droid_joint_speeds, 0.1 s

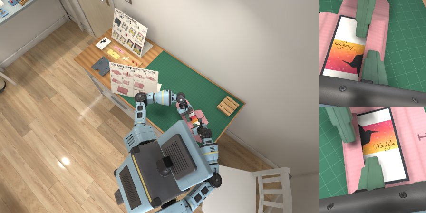R joints 101 -7 -79 69 -101 58 -20, 497 236 845, 1 63 -78, 100 0 2, 0. L joints 76 70 -49 103 -63 72 -69, 469 293 861, 0 -70 -71, -100 0 0, 0. Torso joints 360. Base. Camera 113 -145 2399, 12 39 -91, 91 -42 -6

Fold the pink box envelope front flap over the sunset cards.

[0.00, 0.00, 0.00, 0.00, 0.00, 0.00, 0.00, 1.00, 0.00, 0.00, 0.00, 0.00, 0.00, 0.00, 0.00, 1.00, 0.000, 0.000, 0.000, 0.00]
